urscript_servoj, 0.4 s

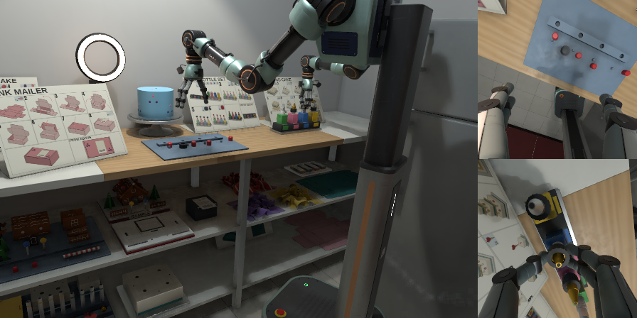R joints 23 44 64 41 -94 -160, 482 -574 138, -1 2 -100, -79 62 2, 23, tips 0 -21 145, 12 20 146, -12 19 146. L joints 38 -6 78 -5 -115 91, 589 196 220, 0 0 -100, 0 -100 0, 126, tips 0 75 145, 12 -74 147, -12 -74 147. Torso joints 891. Base. Camera -376 1215 466, 55 -77 -32, -80 -60 6
servoj([0.3974, 0.7734, 1.1096, 0.7204, -1.6368, -2.7893]) # right
rq_move(208) # right
set_thumb([0.000, -0.021, 0.145]) # right
set_index([0.012, 0.020, 0.146]) # right
set_middle([-0.012, 0.019, 0.146]) # right
servoj([0.6573, -0.0980, 1.3592, -0.0855, -2.0158, 1.5945]) # left
rq_move(0) # left
set_thumb([0.000, 0.075, 0.145]) # left
set_index([0.012, -0.074, 0.147]) # left
set_middle([-0.012, -0.074, 0.147]) # left
set_torso([0.891])
set_base([0.000, 0.000, 0.0000])

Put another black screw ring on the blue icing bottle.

servoj([0.3940, 0.7685, 1.1001, 0.7166, -1.6241, -2.7942]) # right
rq_move(238) # right
set_thumb([0.000, 0.000, 0.136]) # right
set_index([0.012, 0.003, 0.140]) # right
set_middle([-0.012, 0.002, 0.140]) # right
set_base([0.000, 0.000, -0.0003])
